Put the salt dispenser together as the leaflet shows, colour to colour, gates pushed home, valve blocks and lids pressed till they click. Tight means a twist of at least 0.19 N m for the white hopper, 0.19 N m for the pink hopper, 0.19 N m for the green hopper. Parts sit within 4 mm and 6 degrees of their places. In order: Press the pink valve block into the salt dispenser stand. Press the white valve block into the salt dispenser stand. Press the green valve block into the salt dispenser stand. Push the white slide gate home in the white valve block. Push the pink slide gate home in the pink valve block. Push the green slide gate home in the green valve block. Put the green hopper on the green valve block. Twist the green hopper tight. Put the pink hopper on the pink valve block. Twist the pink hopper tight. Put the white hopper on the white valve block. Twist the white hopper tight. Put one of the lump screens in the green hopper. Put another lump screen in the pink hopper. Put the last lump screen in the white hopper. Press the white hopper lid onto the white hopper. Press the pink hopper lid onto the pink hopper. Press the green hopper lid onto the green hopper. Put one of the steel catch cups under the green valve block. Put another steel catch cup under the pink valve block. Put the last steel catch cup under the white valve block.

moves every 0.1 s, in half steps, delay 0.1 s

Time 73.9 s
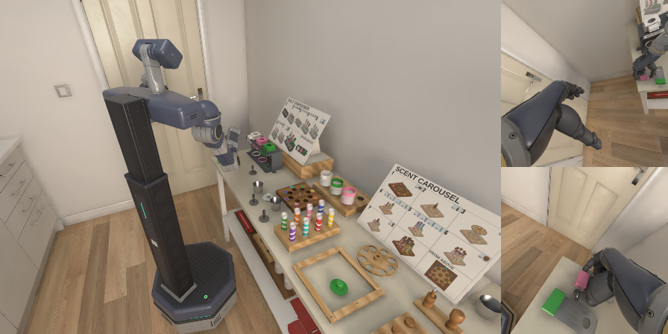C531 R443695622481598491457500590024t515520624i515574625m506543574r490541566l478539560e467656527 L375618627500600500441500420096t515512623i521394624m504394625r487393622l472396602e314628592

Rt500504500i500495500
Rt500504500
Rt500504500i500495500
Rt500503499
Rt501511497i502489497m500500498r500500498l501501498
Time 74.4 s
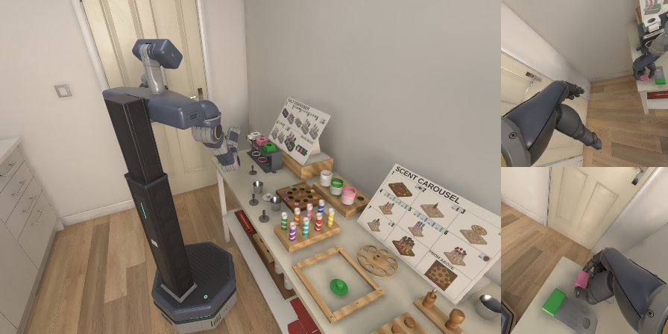C531 R443695622481598491457500590019t515523625i515571626m506543574r490541566l478539560e467656527 L375618627500600500441500420096t515512623i521394624m504394625r487393622l472396602e314628592

Rt502518495i503481495m500500497r500500497
Rt502521495i503480494m500500497l501500497
R500492498t502521494i503480494m500500497r500500497l501500497
R500478498i502480494m500500497r500500497
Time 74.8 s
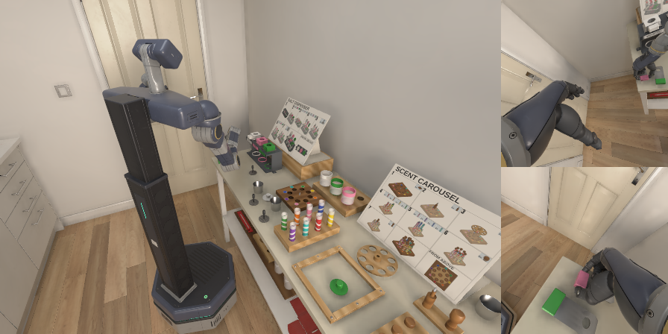C531 R443695622481598491457500590016t515525624i516569625m507543571r490540563l479539557e467656527 L375618627500600500441500420096t515512623i521394624m504394625r487393622l472396602e314628592

R500466498m500500497r500500497l500500498
R501462498m500500497r500500497l500500498
R501472498
Rm500500497r500501497l500501498
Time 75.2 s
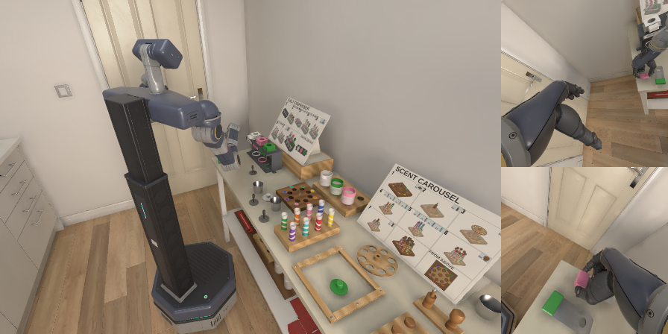C531 R443688622481598491457500590016t515525624i515569625m507544567r490540559l479539554e467655528 L375618627500600500441500420096t515512623i521394624m504394625r487393622l472396602e314628592

R499496496
Rm500500497l500501498
hold
R501496498m500501498r500501499l500501499 L501496496
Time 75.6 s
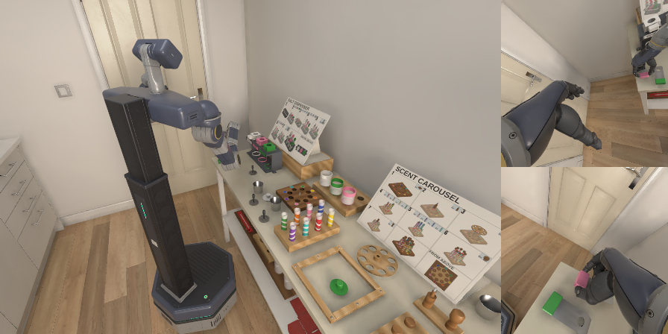C531 R442688622481598491457500590016t515525624i515569625m507544564r490541557l478541552e467655528 L375618627500600500441500420096t515512623i521394624m504394625r487393622l472396602e314628592

R501486498e507484502 L501486496e500488500
R501472498e507470502 L500472498e502474500
R500460498t501520494m500501500r500501499e502460501 L500460498e500462500
R499450496e501456504 L501452496e499454504
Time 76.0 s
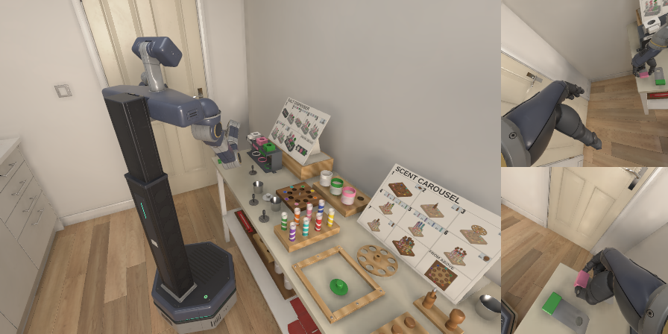C531 R443684622481598491457500590017t515525624i515569625m507545563r490542556l478541551e468649528 L375614628500600500441500420096t515512623i521394624m504394625r487393622l472396602e314622592

R500448498e501456504 L501448496e502452508
R501452498e501456504 L501452496e506458507
R501456498e499458502 L501456496e502460501
R500458498e499458502 L501458498e500460500
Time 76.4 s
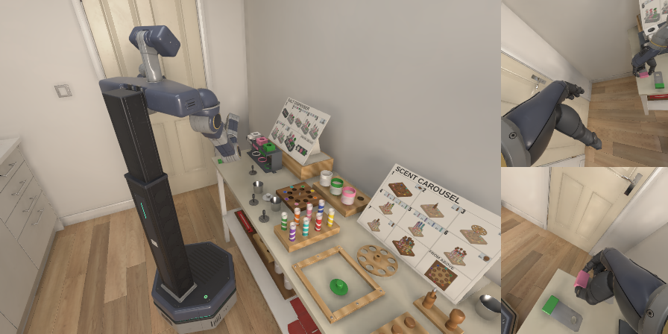C531 R443673622481598491457500590017t515525624i515569625m507545563r490543556l478541551e468640529 L375603627500600500441500419096t515512623i521394624m504394625r487393622l472396602e315612593

R499460496e500458502 L500460498e500460498
R499458496e500458502 L499458496e502460501
R501458498e500458502 L501458496e500460500
R501458498e500458502 L501456496e502460501
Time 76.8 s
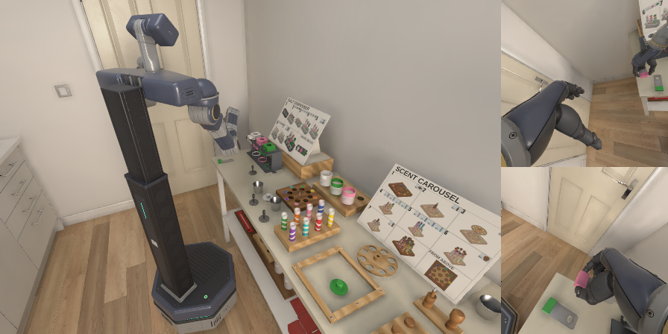C531 R442664622481598491457500590017t515525624i515569625m507545563r490543556l478541551e468631529 L375594628500600500441500419096t515512623i521394624m504394625r487393622l472396602e314603593

R501458498e500458502 L501458496e502460501
R499460496e500458502 L501460496e500460498
R499464496e500458500 L499466496e496464493
R499476496e498464500 L499476496e500474492
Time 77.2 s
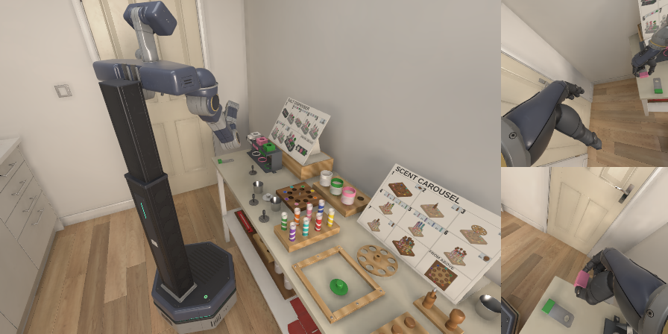C531 R442655622481598491457500590017t515525624i515569625m507545563r490543556l478541551e468622528 L375585627500600500441500420096t515512623i521394624m504394625r487393622l472396602e314594592

R501488498 L501488496
R501496498 L501496498
hold
hold
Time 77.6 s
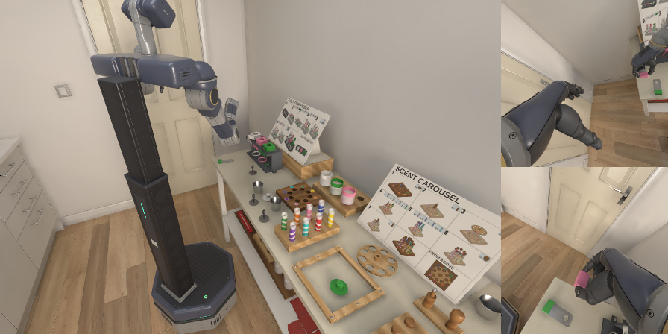C531 R443653622481598491457500590017t515525624i515569625m507545563r490543556l478541551e468620528 L375583628500600500441500420096t515512623i521394624m504394625r487393622l472396602e314593592

hold
R510500483
R524504470
R542510451501502498500
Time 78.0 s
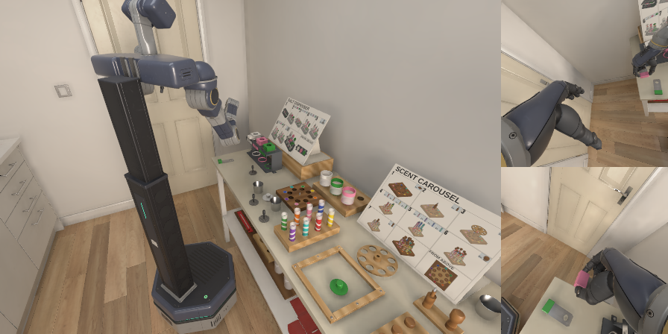C531 R444653620481598491457500590017t515525624i515569625m507545563r490543556l478541551e469621525 L375583628500600500441500420096t515512623i521394624m504394625r487393622l472396602e314593592

R556514433
R562518425501502498500
R564518423
R566520422500500498500
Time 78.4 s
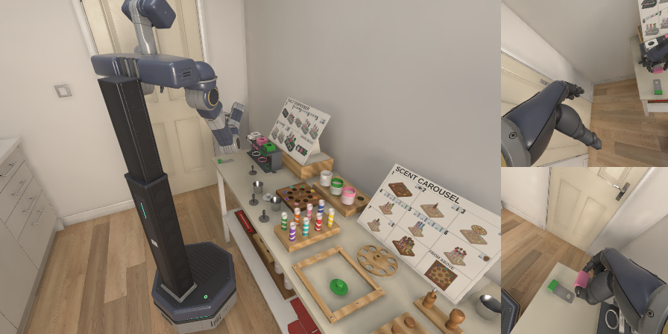C531 R457657606483598493459499591017t515525624i515569625m507545563r490543556l478541551e469628511 L375583627500600500441500420096t515512623i521394624m504394625r487393622l472396602e314593592

R567518426501500496500
R566514443
R562512460500500498500
R552506483
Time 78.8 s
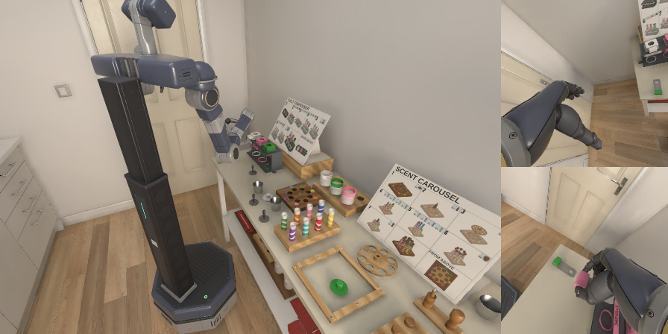C531 R471661592485599494459499591017t515525624i515569625m507545563r490543556l478541551e468631503 L375583627500600500441500420096t515512623i521394624m504394625r487393622l472396602e314593592

R537502501
R521498503
hold
hold
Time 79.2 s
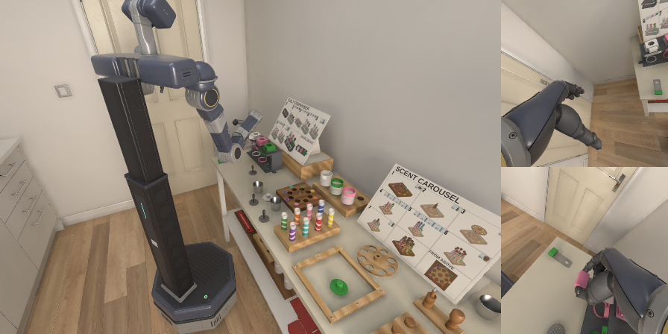C531 R478662592485599493459500591017t515525624i515569625m507545563r490543556l478541551e470630505 L375583628500600500441500420096t515512623i521394624m504394625r487393622l472396602e314593592

hold
R506500501
R514502505500500502500
R518502506
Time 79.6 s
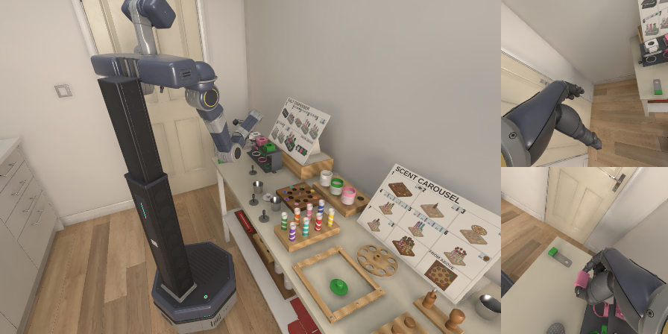C531 R479662592485599493459500591017t515525624i515569625m507545563r490543556l478541551e471629505 L375583627500600500441500420096t515512623i521394624m504394625r487393622l472396602e314593592

R518500506
R515498504
R515498503
R513498501
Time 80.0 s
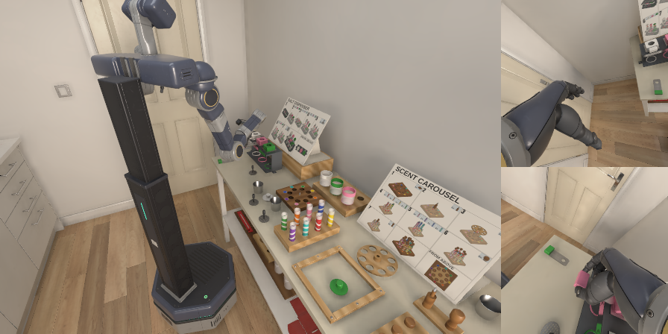C531 R483662594484599493459500591017t515525624i515569625m507545563r490543556l478541551e473628507 L375583628500600500441500420096t515512623i521394624m504394625r487393622l472396602e314593592

R508498500
hold
R502498500
hold
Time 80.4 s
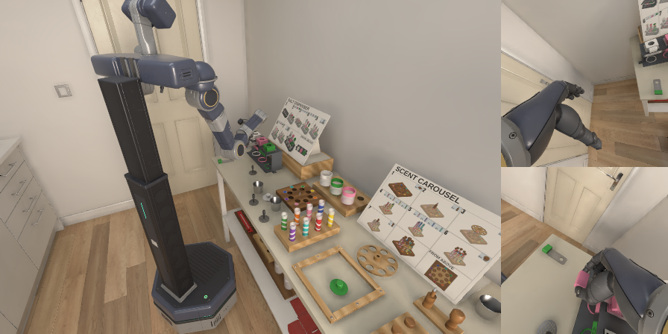C531 R484662595484599493459500591017t515525624i515569625m507545563r490543556l478541551e473628508 L375583628500600500441500420096t515512623i521394624m504394625r487393622l472396602e314593592

hold
R513498503
R529498507
R538498511t500520495i504479494
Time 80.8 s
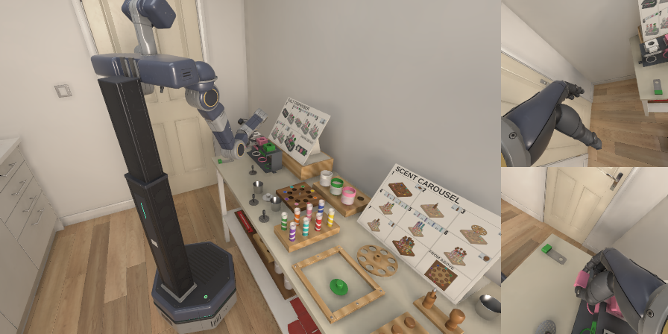C531 R486662596484599493459500591017t515525624i515569625m507545563r490543556l478541551e475627510 L375583628500600500441500420096t515512623i521394624m504394625r487393622l472396602e314593592

R541498515
R543498516
R541498515502500500500
R531498511
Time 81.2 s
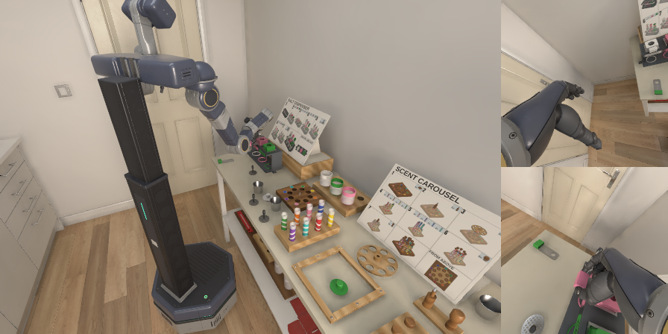C531 R495662600484598493459500591018t515524624i516568625m507545563r490543556l478541551e481622515 L375583628500600500441500420096t515512623i521394624m504394625r487393622l472396602e314593592

R522498507
R518498506
R515498504t501522494
R513498503
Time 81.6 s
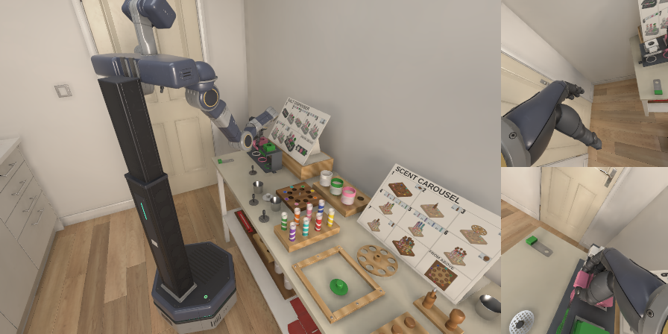C531 R500662602484599494459499591018t515524624i516568625m507545563r490543556l478541551e483620517 L375583628500600500441500420096t515512623i521394624m504394625r487393622l472396602e314593592

R511498502
R508498500
hold
hold
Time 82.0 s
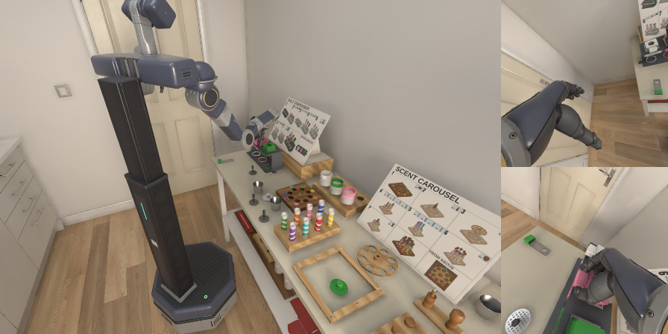C531 R502662603484598494459499591018t516524624i517568625m507545563r490543556l478541551e484619518 L375583627500600500441500420096t515512623i521394624m504394625r487393622l472396602e314593592

hold
R504498499t500516496i501485496
Rt500506499i500495499
Rt500499500i500501500
Rt499498500i500502500
Rt499497500i500503500
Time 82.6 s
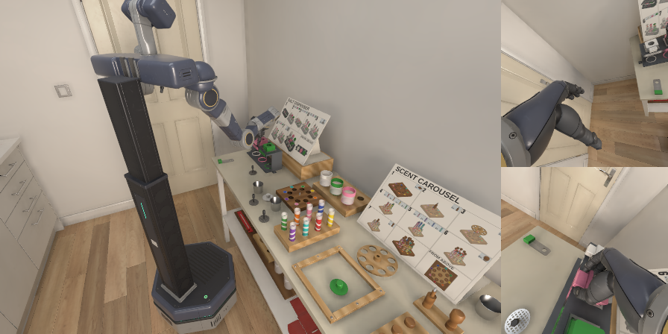C531 R502662603484599494459499591021t517522625i517570626m507545563r490543556l478541551e484619518 L375583628500600500441500420096t515512623i521394624m504394625r487393622l472396602e314593592

Rt499496500i500504500
Rt499494500i499506500m500499505r500500503l500499501
Rt499496500m500498507r500499504l501498505
Rm500498507r500498507l500499504
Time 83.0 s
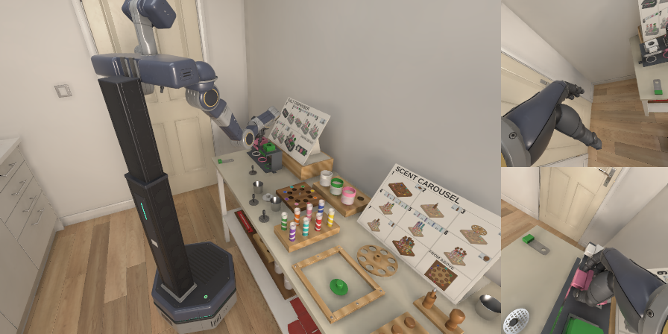C531 R502662603484599494459499591028t515517625i516576626m507544567r490542558l478540553e484619518 L375583628500600500441500420096t515512623i521394624m504394625r487393622l472396602e314593592

Ri499501500m500500506r500499504
R500496498m500500504r499501503l500500502
R497482497m500500503r500500502
R490470494r500500502
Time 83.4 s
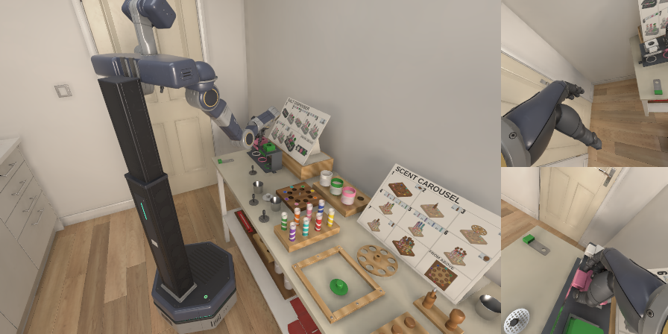C531 R502660603484599494459499591029t515516625i515577626m507543573r490542563l478540557e484619518 L375583628500600500441500420096t515512623i521394624m504394625r487393622l472396602e314593592

R470472495l500500502
R446484499500502502500r500499501
R424508500499504502500r500499501
R410532501498506500500r500499501l501500501
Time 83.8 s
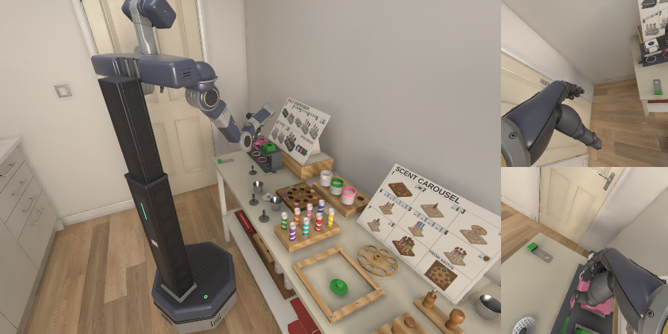C531 R491658603483598494461499592029t515516625i515577626m507543574r490540565l478540559e479623516 L375583627500600500441500420096t515512623i521394624m504394625r487393622l472396602e314593592

R406544504498506500500
R406546504500504502500
R410552503500504502500l500499501
R412556503500506502500
